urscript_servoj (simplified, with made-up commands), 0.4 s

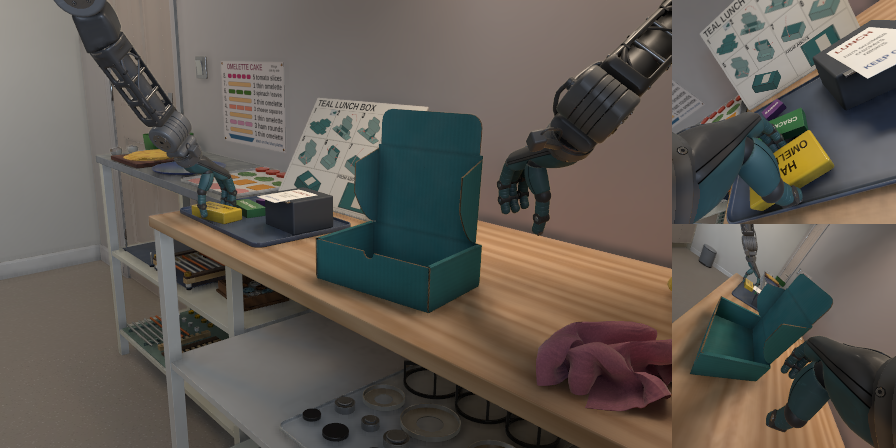R joints -36 55 -102 96 -95 -87 120, -188 -241 1013, 19 -1 -98, 91 39 17, 60, tips 15 9 125, 21 84 125, 4 84 125, -12 84 122. L joints 0 65 -59 87 -33 3 80, 308 374 887, 0 0 -100, -81 58 0, 60, tips 15 -9 125, 21 -85 125, 4 -85 125, -13 -85 122. Torso joints 745. Base. Camera -1119 -41 1250, 96 9 -27, 9 -100 0
right: servoj([-0.6248, 0.9527, -1.7853, 1.6668, -1.6659, -1.5270, 2.1031])
right: rq_move(96)
right: set_thumb([0.015, 0.009, 0.125])
right: set_index([0.021, 0.084, 0.125])
right: set_middle([0.004, 0.084, 0.125])
right: set_ring([-0.012, 0.084, 0.122])
left: servoj([-0.0011, 1.1297, -1.0371, 1.5146, -0.5696, 0.0438, 1.3951])
left: rq_move(95)
left: set_thumb([0.015, -0.009, 0.125])
left: set_index([0.021, -0.085, 0.125])
left: set_middle([0.004, -0.085, 0.125])
left: set_ring([-0.013, -0.085, 0.122])
set_torso([0.745])
set_base([0.000, 0.000, 0.0000])

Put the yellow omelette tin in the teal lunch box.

right: rq_move(95)
left: servoj([-0.0131, 1.1313, -1.0239, 1.5159, -0.5696, 0.0463, 1.3906])
left: rq_move(148)
left: set_thumb([0.015, -0.022, 0.124])
left: set_index([0.021, -0.075, 0.125])
left: set_middle([0.004, -0.079, 0.125])
left: set_ring([-0.013, -0.078, 0.122])
set_base([0.000, 0.000, -0.0004])
